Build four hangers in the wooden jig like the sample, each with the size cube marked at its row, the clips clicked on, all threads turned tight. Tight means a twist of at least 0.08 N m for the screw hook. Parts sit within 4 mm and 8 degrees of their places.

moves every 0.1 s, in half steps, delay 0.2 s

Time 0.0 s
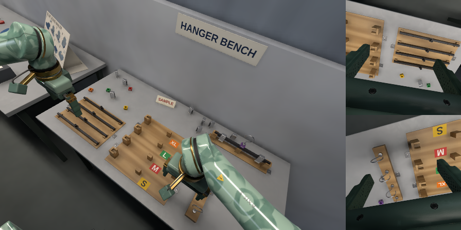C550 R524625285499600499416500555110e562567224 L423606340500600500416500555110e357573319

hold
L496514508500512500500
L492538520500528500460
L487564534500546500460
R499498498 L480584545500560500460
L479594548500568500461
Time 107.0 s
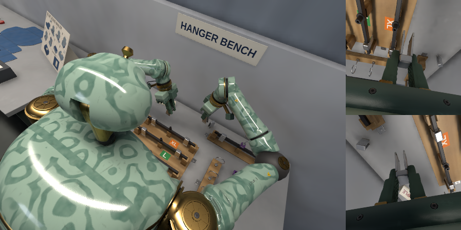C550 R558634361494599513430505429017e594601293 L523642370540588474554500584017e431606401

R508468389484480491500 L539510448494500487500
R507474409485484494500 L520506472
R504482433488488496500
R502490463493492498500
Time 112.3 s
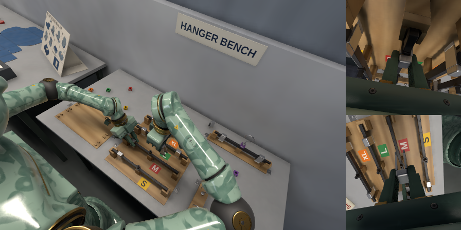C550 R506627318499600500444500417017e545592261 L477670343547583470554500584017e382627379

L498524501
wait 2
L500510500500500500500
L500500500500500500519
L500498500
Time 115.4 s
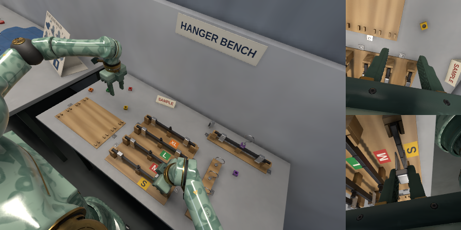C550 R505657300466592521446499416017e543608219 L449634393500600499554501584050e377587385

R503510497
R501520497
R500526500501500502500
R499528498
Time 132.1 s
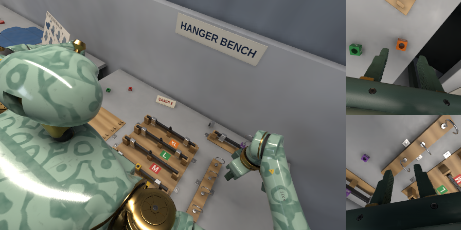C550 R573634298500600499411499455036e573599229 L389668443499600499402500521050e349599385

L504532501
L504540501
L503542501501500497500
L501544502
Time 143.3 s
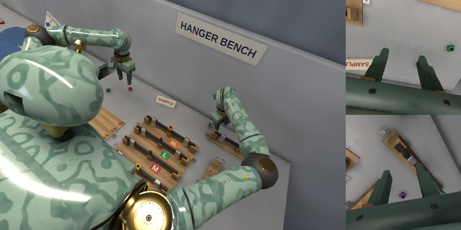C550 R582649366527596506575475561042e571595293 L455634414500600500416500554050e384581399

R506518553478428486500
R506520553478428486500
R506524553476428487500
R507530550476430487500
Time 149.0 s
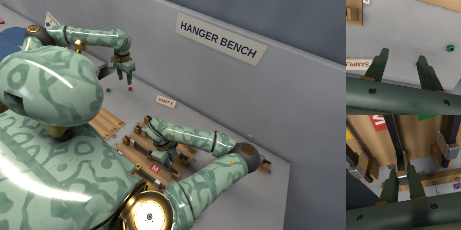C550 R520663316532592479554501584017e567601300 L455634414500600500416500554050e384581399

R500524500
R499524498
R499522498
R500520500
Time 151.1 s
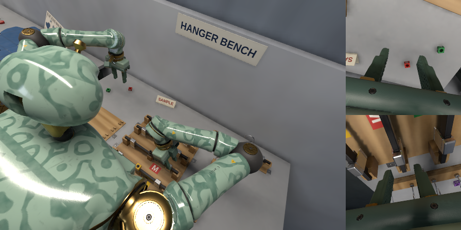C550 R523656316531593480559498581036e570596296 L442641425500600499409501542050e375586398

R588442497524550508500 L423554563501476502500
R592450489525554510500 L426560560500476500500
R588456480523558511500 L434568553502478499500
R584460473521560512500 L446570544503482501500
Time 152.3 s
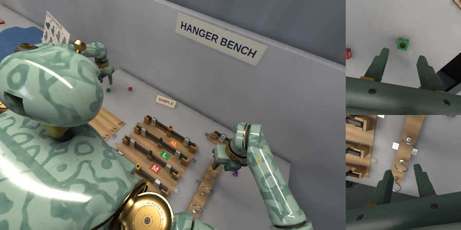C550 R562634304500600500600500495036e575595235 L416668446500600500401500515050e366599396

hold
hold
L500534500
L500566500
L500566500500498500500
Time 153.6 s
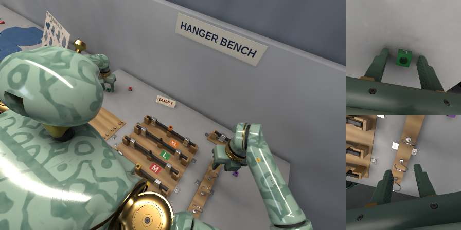C550 R562634304500600500600500496036e575595235 L417685446500600500401500514050e369606397

L500498500500500500460
L500498500500500500468
hold
L499496498
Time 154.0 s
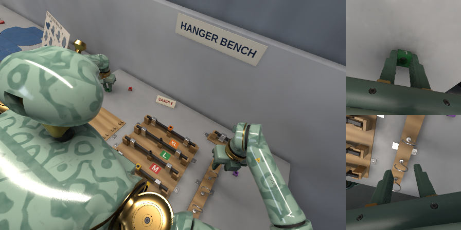C550 R562634304500600500600500496036e575595235 L417685447500600500401500514021e370606397

L499480498
L502462495
L521448476500504500500
L545446452500506500500e496470499
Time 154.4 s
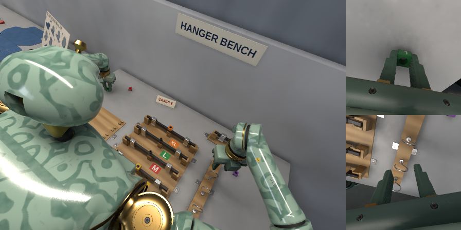C550 R562634304500600500600500496036e575595235 L417680446500600500401500514021e368604397

L565452431500508500500
L577460418498510501500
L581466412498512501500
L585470411497512499500
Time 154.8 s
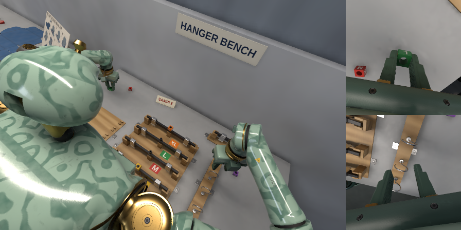C550 R562634304500600500600500496036e575595235 L430670433500600501402500520021e369599397

L585474409497512499500
L585476409498512501500
L585478409500512500500
L585480409499510498500
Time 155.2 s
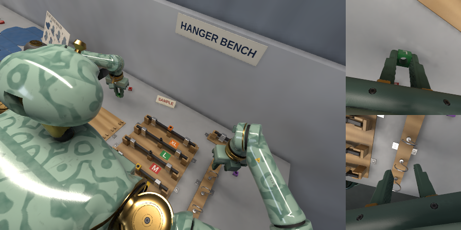C550 R562634304500600500600500496036e575595235 L448664413499600500404499529021e378595400

L585480409499510498500
L585482409499512498500
L585484409499512498500
L585484409498512501500
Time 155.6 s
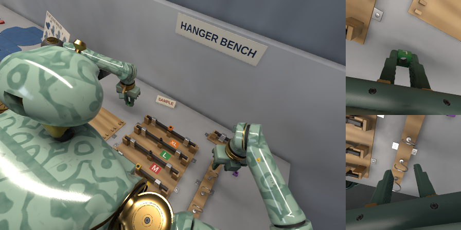C550 R562634304500600500600500496036e575595235 L466660394500600500407500536021e396591403

L585484409498512501500
L585486409499512498500
L585488409499512498500
L585490409499510498500
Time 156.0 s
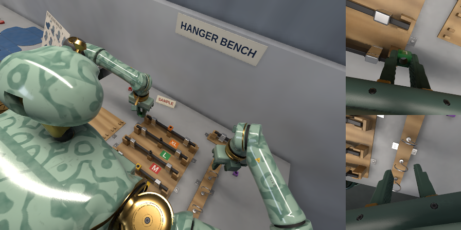C550 R562634304500600500600500496036e575595235 L484657374499600500410499545021e419587400

L581494412499510498500
L575498419499510498500
L560506435499508498500
L544512455499506498500
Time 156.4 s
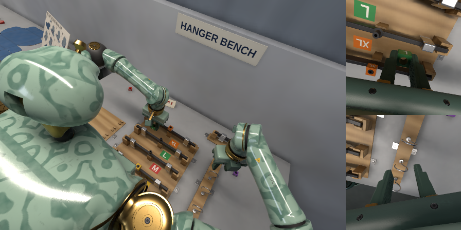C550 R562634304500600500600500496036e575595235 L502656355499600500414499551021e441586390

L524510477
L506506494
hold
hold
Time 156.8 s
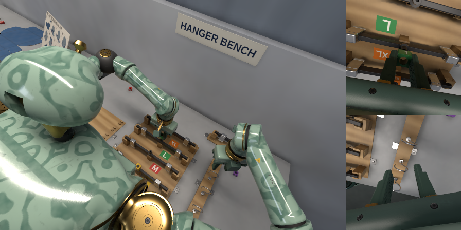C550 R562634304500600500600500496036e575595235 L508658349500600499416500554021e447587386

hold
L500500500
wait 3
L498502501495500493500
L496506501492500488500
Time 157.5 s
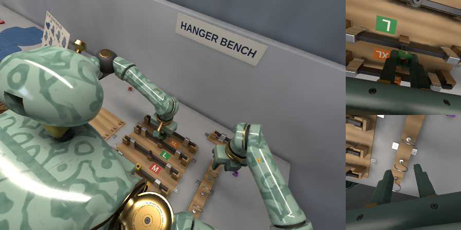C550 R562634304500600500600500496036e575595235 L508658349500600499416500554021e447588386

L496508501490500484500
L496506501490500484500
L496506501490500484500
L496506501490500482500
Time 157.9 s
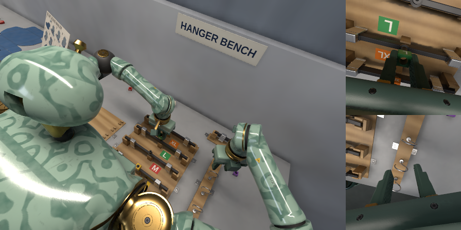C550 R562634304500600500600500496036e575595235 L507660349509599493416511553021e441592391

L496506501490500482500
L498506501490500484500
L500506500491500486500
L502504499492500490500
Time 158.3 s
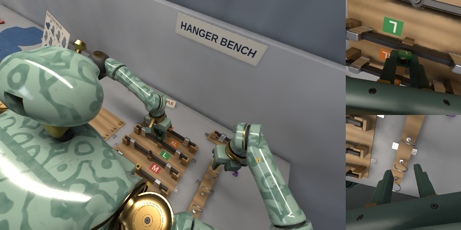C550 R562634304500600500600500496036e575595235 L507661349521597486418525552021e434598395

L505502496496500495500
L505502496
L504502494503500501500
L505502496505500507500
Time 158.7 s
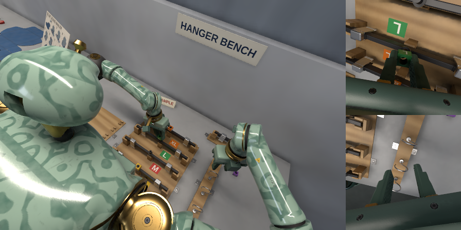C550 R562634304500600500600500496036e575595235 L507662349527595482420532551021e431601396

L503502497510500516500
L503504497515500524500
L501506497518500528500
L499508498517500526500
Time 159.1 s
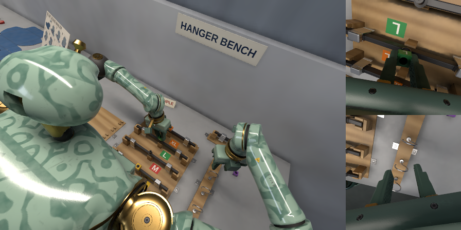C550 R562634304500600500600500496036e575595235 L508663349518598487418522552021e439596392

L498510501513500519500
L498510501508500512500
L498510501
L498508501
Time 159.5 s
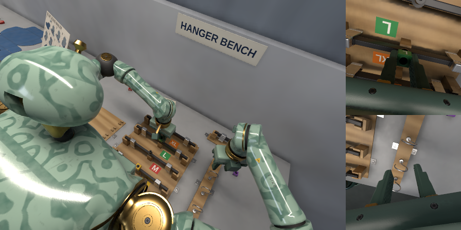C550 R562634304500600500600500496036e575595235 L508665349501600498416502554021e448592386

L498504501
hold
hold
L499502498500500500519
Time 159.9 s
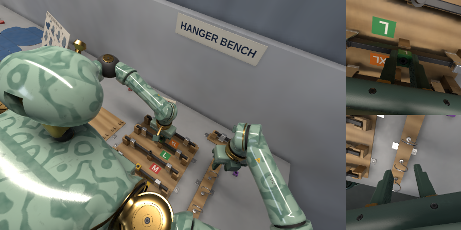C550 R562634304500600500600500496036e575595235 L508666349500600499416500554021e448592386

hold
hold
hold
L498494501
L498472501
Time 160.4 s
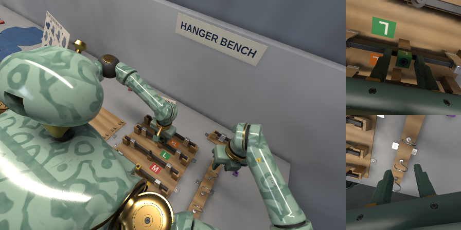C550 R562634304500600500600500496036e575595235 L508667349500600500416500554040e448593386

L494456508
R499498498 L479458537500494500500
L462472568500490500510
L450484594500488500500e427496545
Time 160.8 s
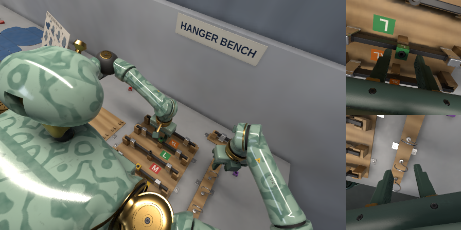C550 R563634304500600500600500496036e575595235 L506660352500600500415500552040e445588388

L443492605500486500500e417506546
L440498608501484502500
L440502606501484502500
L440502608500486500500
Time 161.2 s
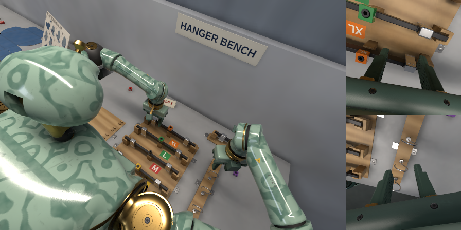C550 R562634304500600500600500496036e575595235 L494658374500600499410500543050e427588397

L440504608500486500500
L440506608501484502500
L442506607501484502500
L442506607503486501500
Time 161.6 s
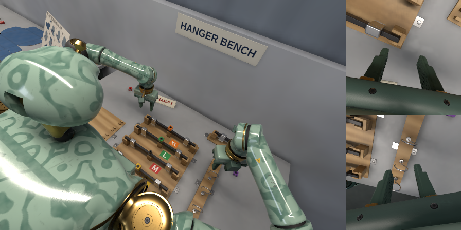C550 R562634304500600500600500496036e575595235 L482659397500600499406500533050e411590402

L442508607502486499500
L442510605500486500500
L442512605500486500500
L442512607503484501500
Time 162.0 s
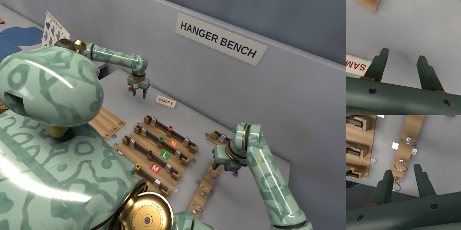C550 R562634304500600500600500496036e575595235 L469661421500600499403500522050e400593403

L442514605503484501500
L447516601502486499500
L451520591502488499500
L463522570502490499500
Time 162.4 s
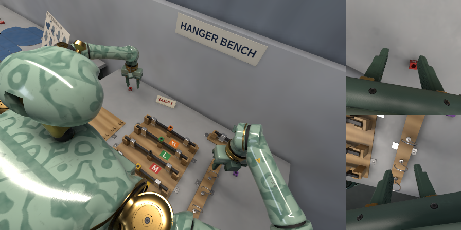C550 R562634304500600500600500496036e575595235 L457664444500600499401500511050e398598403

L477522548502494499500
L489514523
L500502506503498501500
L502498499
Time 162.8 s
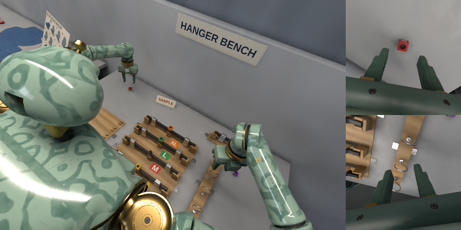C550 R562634304500600500600500496036e575595235 L450669455500600499400500506050e402602403

hold
L502508499
L502536499
L502562499
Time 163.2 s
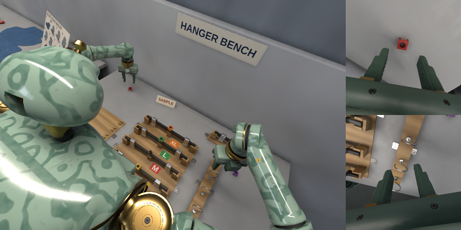C550 R562634304500600500600500496036e575595235 L451669455500600500400500506050e402602403

L502562499
L500548500
L499534498
L499524498
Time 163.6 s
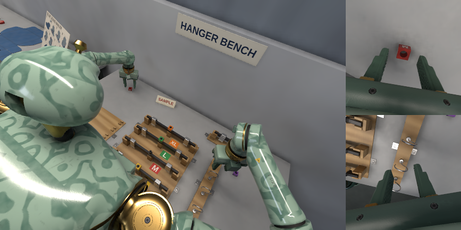C550 R562634304500600500600500496036e575595235 L451681455500600500400500506050e405609402

hold
L500502500
hold
hold
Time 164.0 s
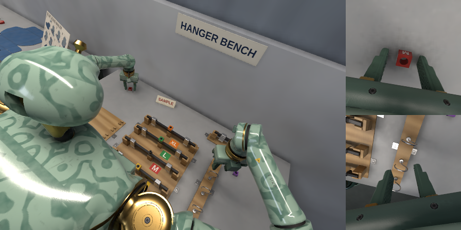C550 R562634304500600500600500496036e575595235 L451685455500600500400500506050e406611402

L499498498500500500460
L499498498500500500460
L498498501500500500464
L498500501
L499496498
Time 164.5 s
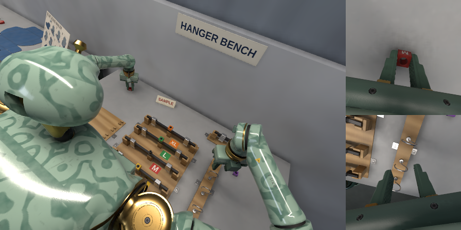C550 R562634304500600500600500496036e575595235 L451685455500600500400500506021e406611402

L499478498
L502458493
L513448466499504498500e470460506
L524446434500508500500
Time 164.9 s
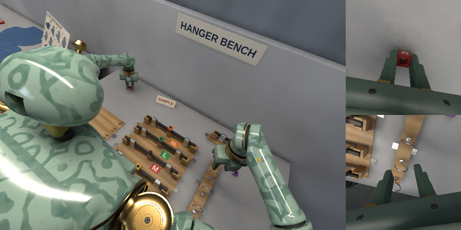C550 R562634304500600500600500496036e575595235 L451680455500600500400500506021e404608403

L531452408500512500500
L537460394498514501500
L539468389496512501500
L541470386498512501500
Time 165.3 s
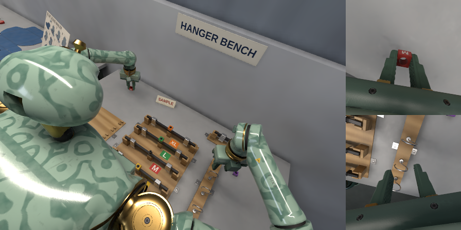C550 R562634304500600500600500496036e575595235 L458670437500600501401500514021e395600403

L544472383497514499500
L543476381497514499500
L541480382498514501500
L542480384498514501500
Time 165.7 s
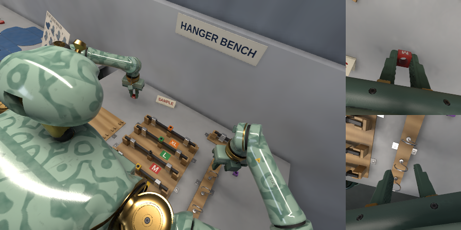C550 R562634304500600500600500496036e575595235 L467664412500600500403500523021e396595403

L544480383498514501500
L545482380498514501500
L543484381497514499500
L544484383499514498500
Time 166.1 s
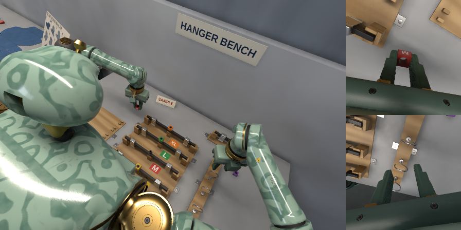C550 R562634304500600500600500496036e575595235 L476660387499600500406499533021e407590402

L544486383500514500500
L544486383498514501500
L541488382497514499500
L540492384499514498500
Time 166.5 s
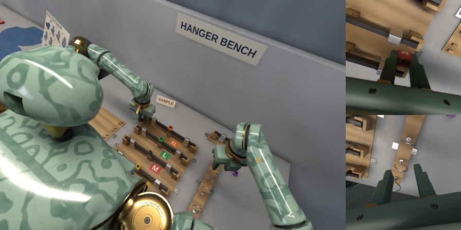C550 R562634304500600500600500496036e575595235 L485657362499600500410499543021e425585398

L539496389499512498500
L538500398497512499500
L530506417498510501500
L520510442500506500500
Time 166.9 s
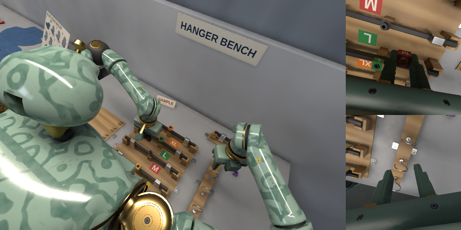C550 R563634304500600500600500496036e575595235 L493656338500600500414500551021e443582387

L509510471e521512486
L502506493
hold
hold
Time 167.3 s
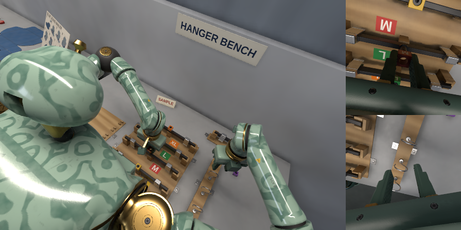C550 R562634304500600500600500496036e575595235 L496658331499600500416500554021e450584383

hold
L500500500499500498500
L498504501495500493500
L496506501491500486500
L497506503490500484500
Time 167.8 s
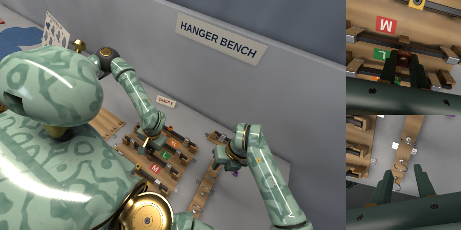C550 R563634304500600500600500496036e575595235 L496659331501600499416501554021e449585384

L497506503490500484500
L496508501490500484500
L496508501488500483500
L496506501488500483500
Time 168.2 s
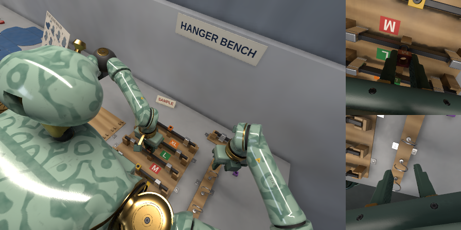C550 R562634304500600500600500496036e575595235 L496660331512599492417515553021e442590390

L498506501490500484500
L499504498493500486500
L501504497494500489500
L505502496
